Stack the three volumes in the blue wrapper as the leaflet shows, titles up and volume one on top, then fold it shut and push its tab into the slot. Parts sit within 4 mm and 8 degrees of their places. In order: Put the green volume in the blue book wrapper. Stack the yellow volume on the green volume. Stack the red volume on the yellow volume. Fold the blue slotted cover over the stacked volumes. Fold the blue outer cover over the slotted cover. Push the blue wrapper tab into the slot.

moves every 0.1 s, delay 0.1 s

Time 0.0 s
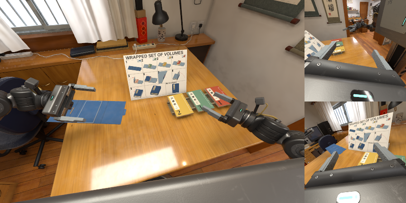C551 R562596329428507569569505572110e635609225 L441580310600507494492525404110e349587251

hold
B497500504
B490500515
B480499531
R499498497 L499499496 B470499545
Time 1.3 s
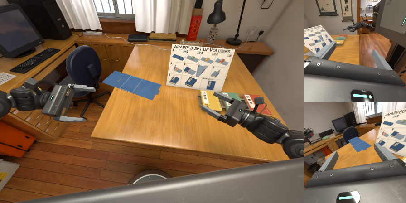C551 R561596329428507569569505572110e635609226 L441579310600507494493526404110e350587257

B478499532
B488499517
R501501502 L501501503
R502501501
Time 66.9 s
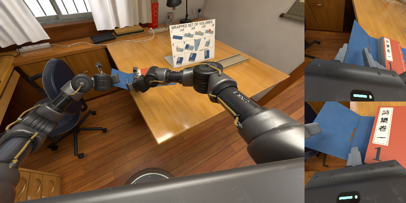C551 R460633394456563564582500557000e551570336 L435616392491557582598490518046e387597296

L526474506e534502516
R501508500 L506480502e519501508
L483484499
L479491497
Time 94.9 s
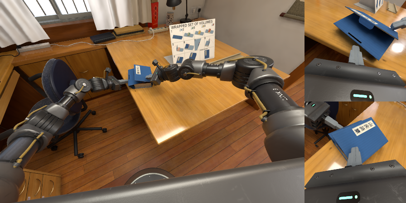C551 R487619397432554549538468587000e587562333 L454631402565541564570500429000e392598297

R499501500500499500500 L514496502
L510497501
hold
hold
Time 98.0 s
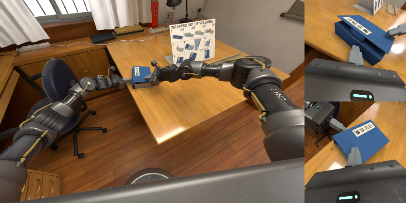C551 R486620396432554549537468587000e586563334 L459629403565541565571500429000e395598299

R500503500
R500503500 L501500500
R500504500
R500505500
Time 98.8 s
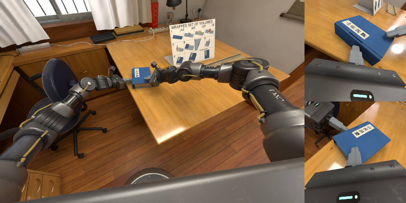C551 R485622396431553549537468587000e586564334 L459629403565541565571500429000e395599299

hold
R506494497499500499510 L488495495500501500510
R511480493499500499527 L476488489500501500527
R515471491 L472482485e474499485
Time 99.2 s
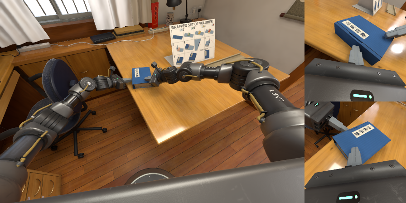C551 R486621396431554549537468587000e587564333 L458629402565541564570500429000e394598298

R516472488500500499534 L479478483500500500540
R519476488 L485477482500500500529
R521479487499500500523 L488476483500500500533
R522481486 L490476482
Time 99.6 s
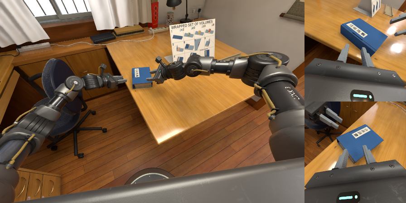C551 R492612392432554549537468587044e595557332 L450622397565541564570500429036e384598293

R522482486500500500521 L490474482500500500522
R522483486 L492474481
R521485486 L493476483
R514490491 L496484489
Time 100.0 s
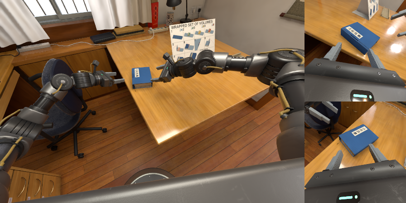C551 R500605387432554549537468587080e605552327 L446612389564541565571500429079e377595288

R506496496
hold
hold
hold
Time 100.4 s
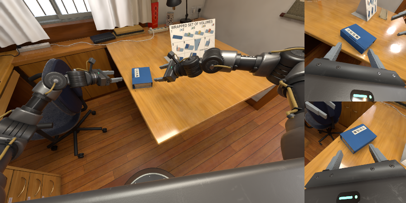C551 R505601383432554549537468587080e609551325 L444607386565541565571500429079e374594286

hold
hold
hold
hold
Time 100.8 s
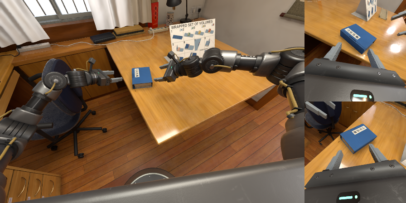C551 R505601384432554549537468587080e609551325 L444607386565541565571500429079e374594287

hold
hold
hold
hold
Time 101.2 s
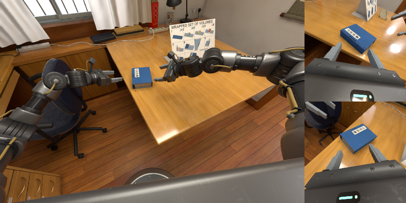C551 R505601384432554549537468587080e609551325 L444607386565541565571500429079e374594287

hold
hold
hold
hold
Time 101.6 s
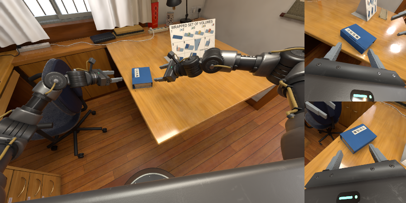C551 R505601384432554549537468587080e609551325 L444607386565541565571500429079e374594287

done
